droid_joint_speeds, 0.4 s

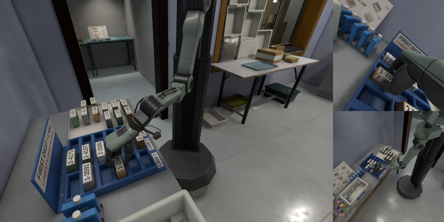R joints 18 16 86 -30 -66 42, 650 -274 73, 8 -15 -99, 55 -82 16, 19, tips 21 29 149, 21 80 150, 8 54 76, -14 51 67. Torso joints 730. Base. Camera 1047 -25 587, -84 -12 -54, -13 99 -1

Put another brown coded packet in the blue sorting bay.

[0.00, 0.00, 0.00, 0.00, 0.00, 0.00, 0.78, -0.003, -0.009, 0.000, -0.005, 0.018, 0.001, 0.000, -0.002, 0.017, 0.000, -0.003, 0.015, 0.000, 0.000, 0.000, 0.000]
